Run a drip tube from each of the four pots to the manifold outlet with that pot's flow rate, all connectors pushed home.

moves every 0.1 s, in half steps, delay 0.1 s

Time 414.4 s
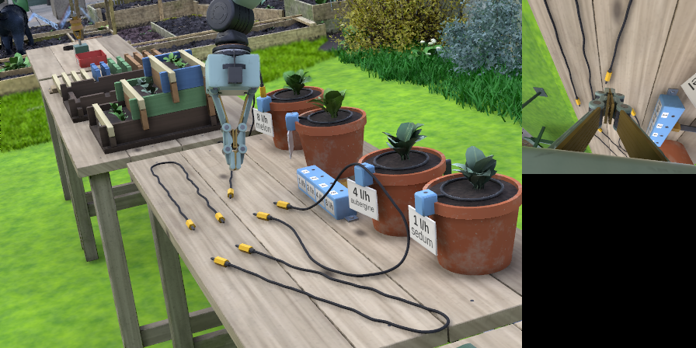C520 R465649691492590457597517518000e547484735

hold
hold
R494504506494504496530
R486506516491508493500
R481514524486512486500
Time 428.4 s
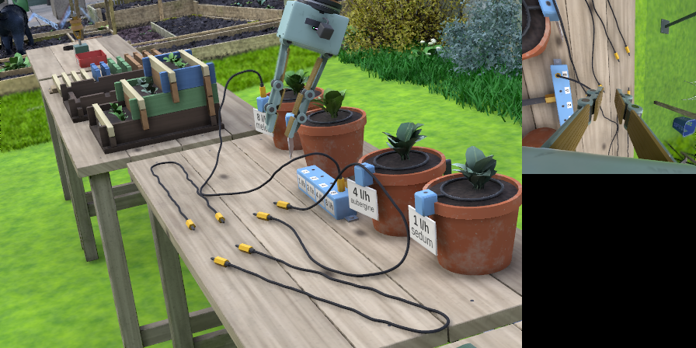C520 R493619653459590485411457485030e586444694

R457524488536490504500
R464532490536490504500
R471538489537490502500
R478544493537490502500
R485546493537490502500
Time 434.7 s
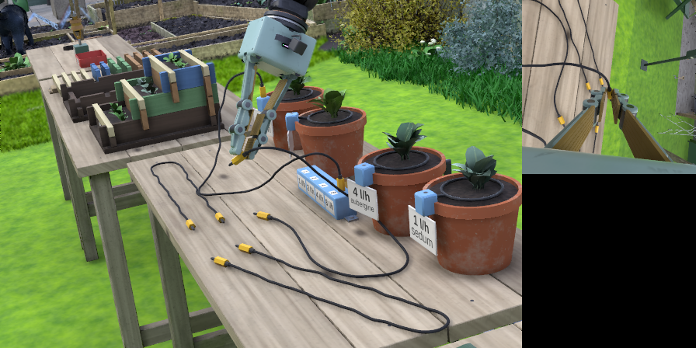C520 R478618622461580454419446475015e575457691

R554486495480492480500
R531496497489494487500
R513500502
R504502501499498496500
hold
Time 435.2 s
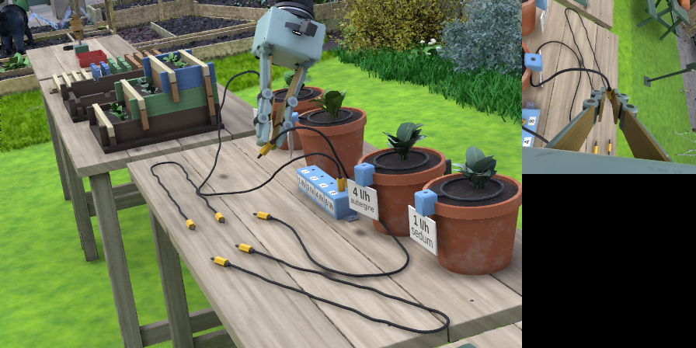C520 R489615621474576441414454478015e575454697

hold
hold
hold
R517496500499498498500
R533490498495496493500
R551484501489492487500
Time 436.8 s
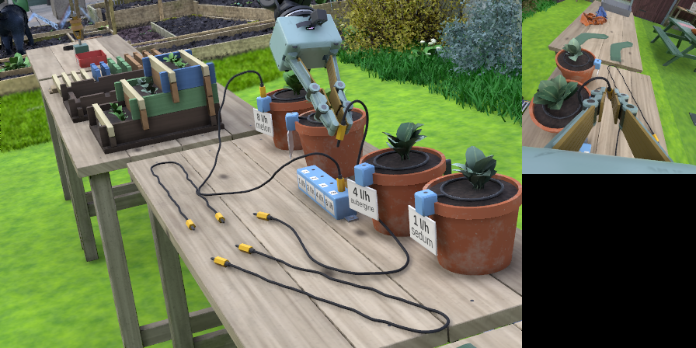C520 R523613623524562425407491463015e565462706

R523534498
R510520498501498496500
hold
hold
hold
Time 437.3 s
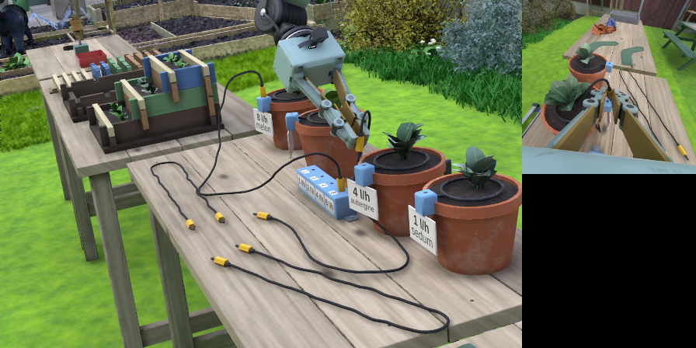C520 R529619623534557425409500459015e560471704

R499500498505500490500
R499502498510500479500
R499502498512500474500
R501502497511500477500
R502506495505500485500
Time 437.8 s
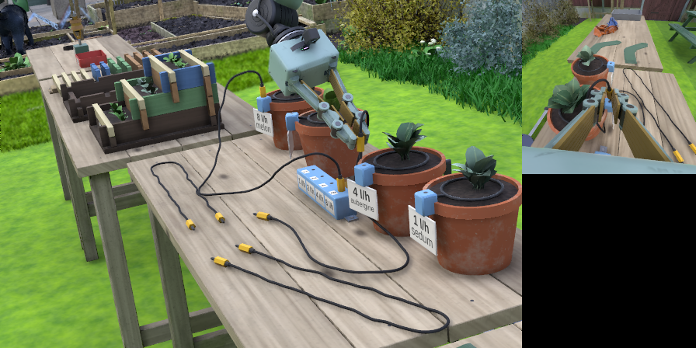C520 R529619622541557429410514459015e558474703

R502510493
R501512496
R499514498
R500514500
R500514500
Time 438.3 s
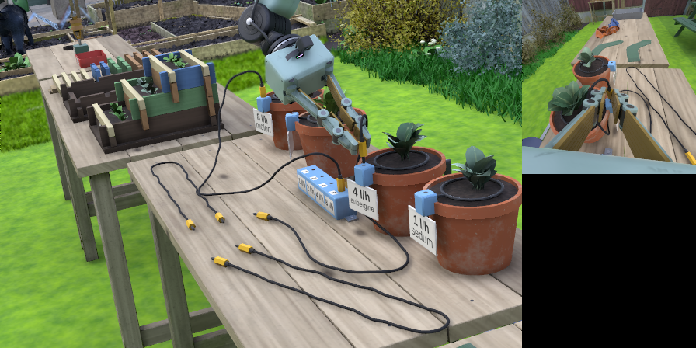C520 R529622621545556430411521460015e556478701

R500516500
R500518500
R500520500
R499520498
R501522497
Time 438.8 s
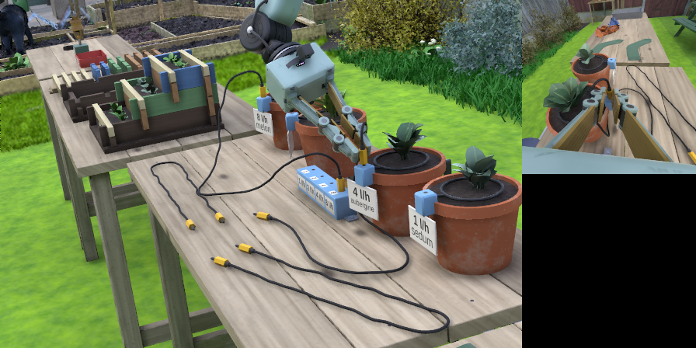C520 R529625621545555430411521460015e554481701

R501522497
R501520497
hold
hold
R501508497
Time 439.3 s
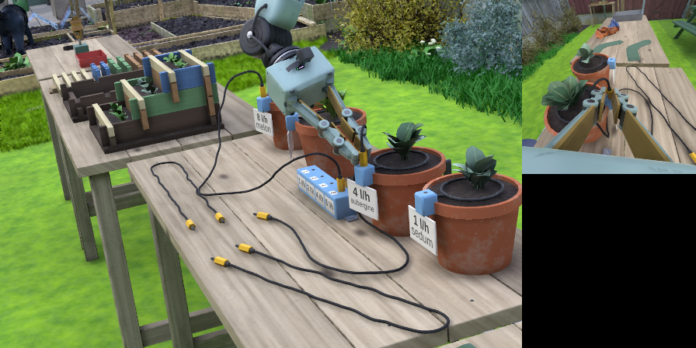C520 R529626621545554429411520459015e553483701

R499498498
R499496498
hold
R500498500
hold
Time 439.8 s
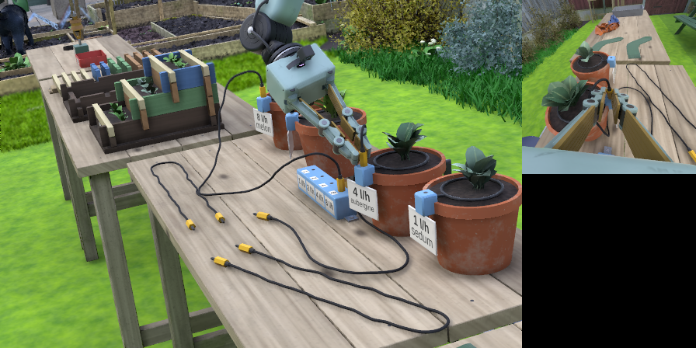C520 R529626621545557431411521460015e555481700

R500498500500500500511
hold
hold
hold
R499498503
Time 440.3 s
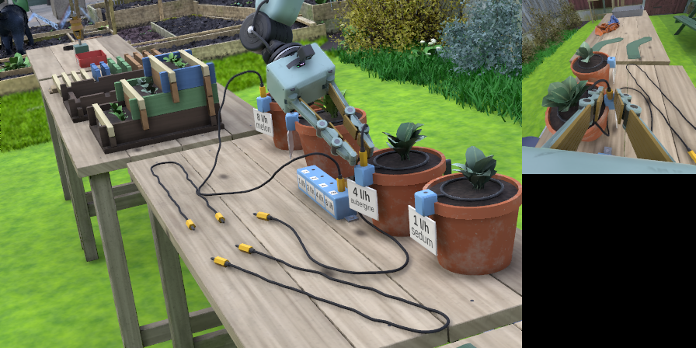C520 R529626621545557431411521460026e555481700

R492490513498502501500
R482482526499504503500
R467480538499510509500
R457486541502512516500
R459498534505514526500
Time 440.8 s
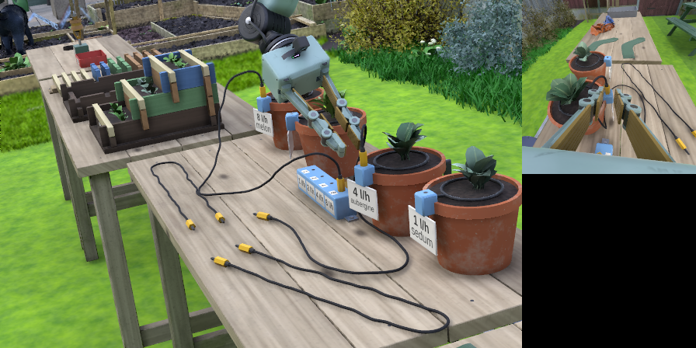C520 R523622627538558428408516464026e555477705

R465510521507512531500
R472514512510510535500
R471516513516508537504
R475514513517506536500
R474514511519504536500
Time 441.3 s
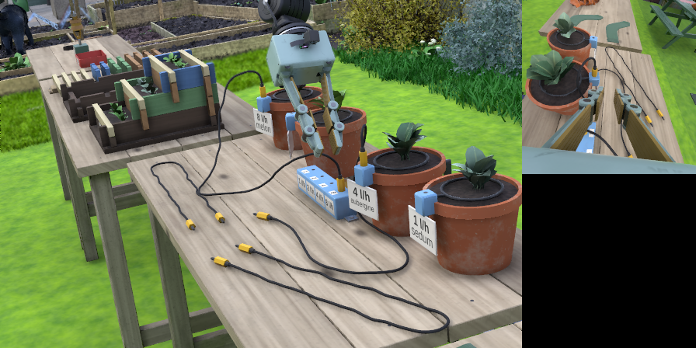C520 R514625633512571430404490473026e562466709

R474516511523502534500
R474514511525502534500
R476514511527500533500
R476516511528498530500
R476516509530496530500
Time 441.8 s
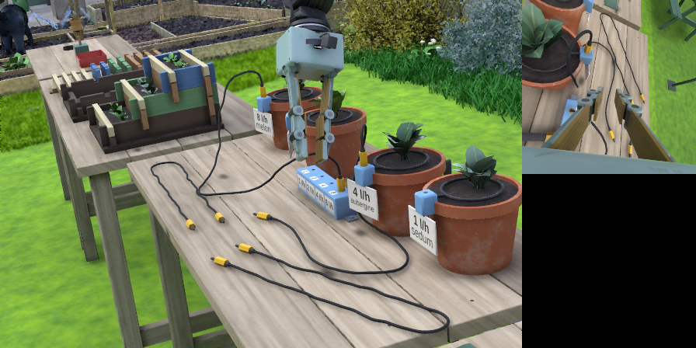C520 R507629636489583445411467469030e570457703

R474516510531496527500
R476514509533496526500
R474514510532496524500
R476516509534494524500
R474516510535494521500
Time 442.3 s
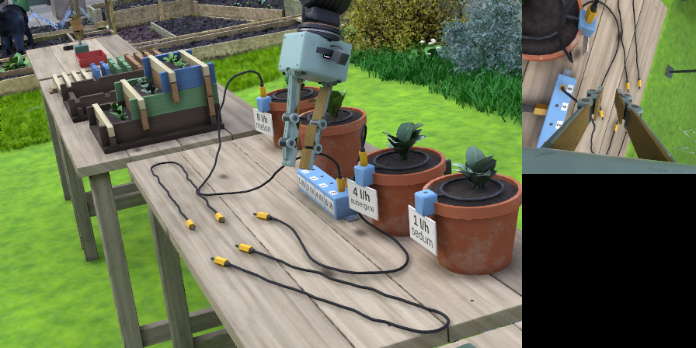C520 R500634640471590467422458454030e577454693

R474514510537494519500
R473514508537494519500
R473516508540496515500
R473516508539496514500
R475518507540496511500
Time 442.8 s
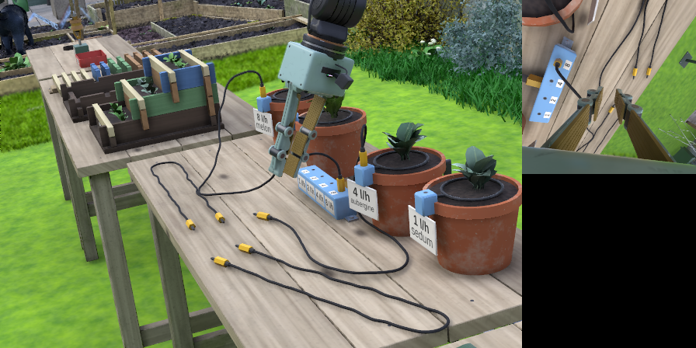C520 R494638643459591495431465436030e579459680

R473516508539496509500
R475520507541498507500
R476524509540498505500
R477534506539500503500
R481544507536500500500
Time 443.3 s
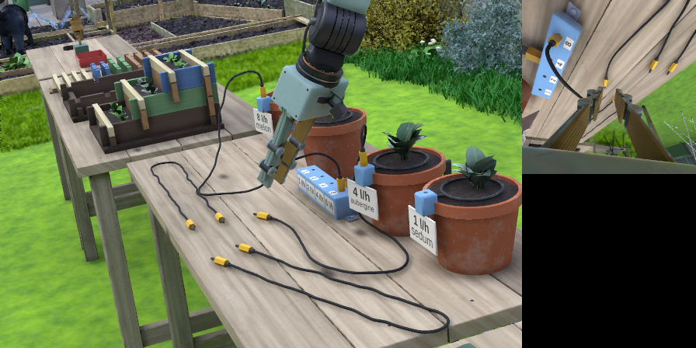C520 R487644646456586524435487425030e579471666

R488548507525500499500
R491542505513500502500
R494524502505500502500
R497508499
hold
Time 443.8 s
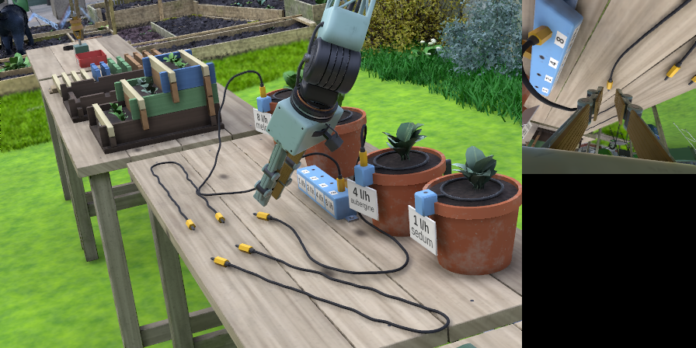C520 R484653648457582538434501425030e574487657

hold
R496512501
R493524505
R490536508
R488540509
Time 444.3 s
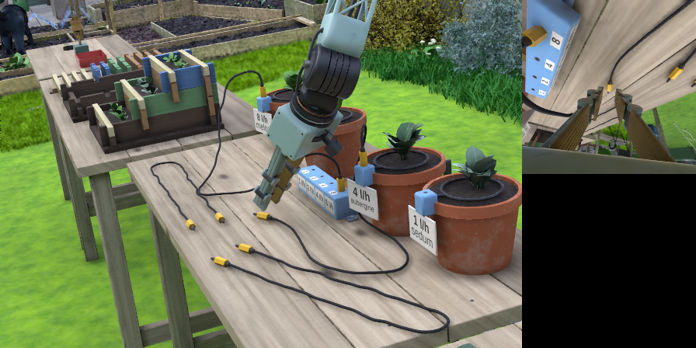C520 R483657649457582538434500425030e573489656

R492534507498500501500
R495526504
R498512501
R498508501
hold
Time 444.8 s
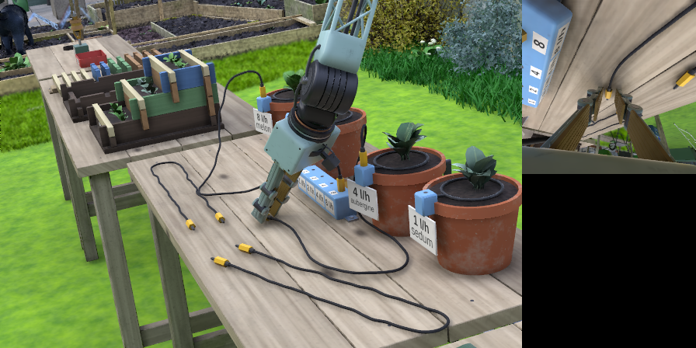C520 R482664650457582538434500425030e570495656

hold
R500500500500500500470
hold
hold
hold
hold
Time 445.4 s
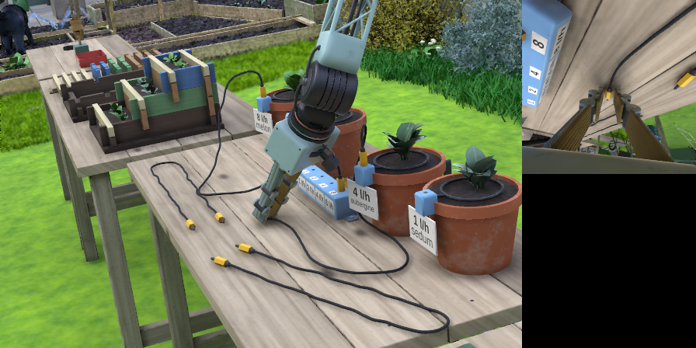C520 R482664650457582538434500425018e570495656

hold
hold
hold
R498482501
R497462499496502501500
R494442496489506504500
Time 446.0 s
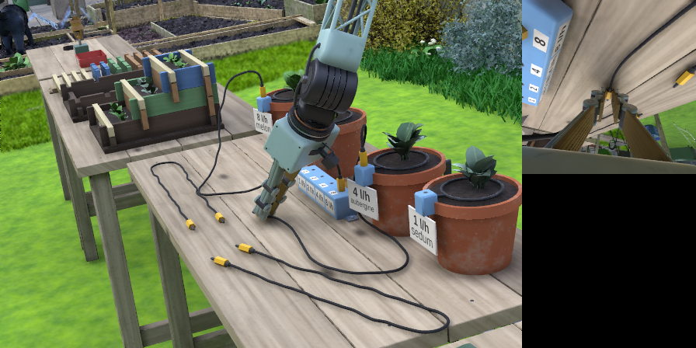C520 R481661650456582537434499425014e570494656

R488432496480510503500
R489438498473514501500
R490450497468518501500
R494462496468520499500
R496464499468520499500
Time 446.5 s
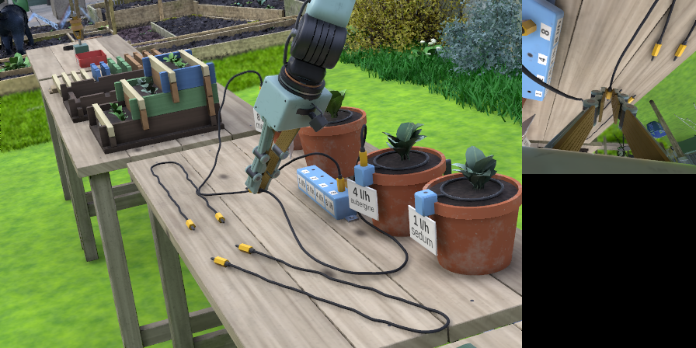C520 R479646649457587524426481436014e573478666

R497466499466518500500
R500466500466518500500
R503466501468518499500
R507466502467520497500
R510468503467520497500
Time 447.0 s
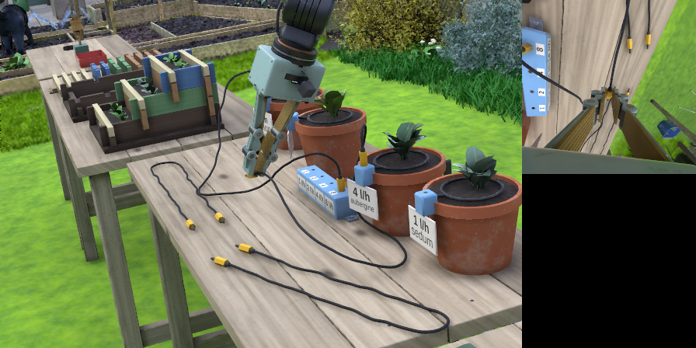C520 R479636649459591505416464459014e575466678

R515470507467520497500
R520470508468522499500
R526474508467522497500
R529478509469522496500
R534484511471522496500
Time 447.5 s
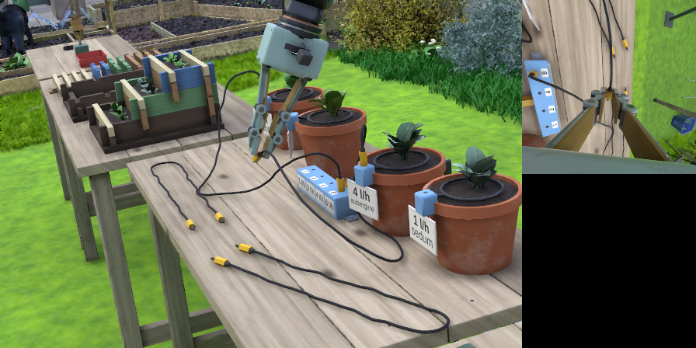C520 R483628650459590486410457489014e578455690

R538486512471522496500
R538488512471524498500
R543492512471524496500
R538488510471524498500
R540490511471524496500
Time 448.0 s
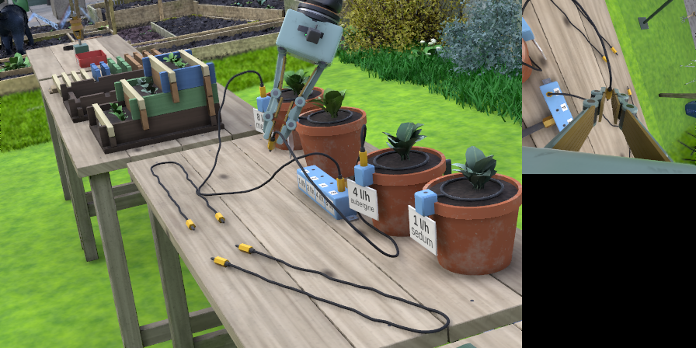C520 R492623653455585472411460521014e581447698

R539488509473524497500
R538490512473524497500
R539492514473524497500
R540494515473526497500
R542494515473526497500
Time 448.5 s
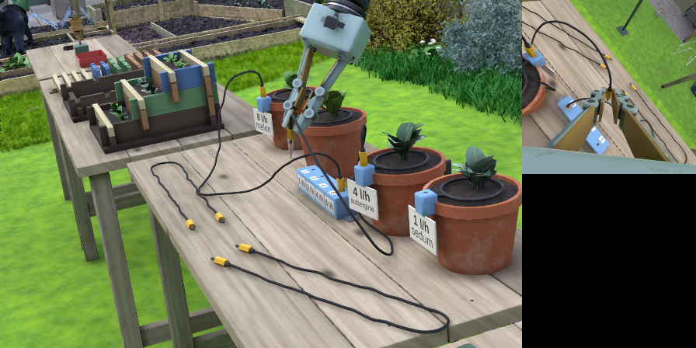C520 R503620657448577463419471551014e583443702

R543496514476526498500
R544496516477528500500
R546500515477530500500
R549506516477530500500
R551516518479530501500
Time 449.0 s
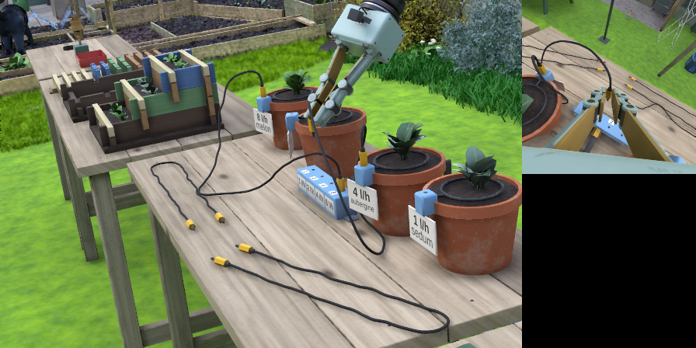C520 R515619661438568461437487576014e584443701

R553526517482530502500
R547546517483532506500
R539562514484532508500
R520580508489526510500
R505586502495520508500
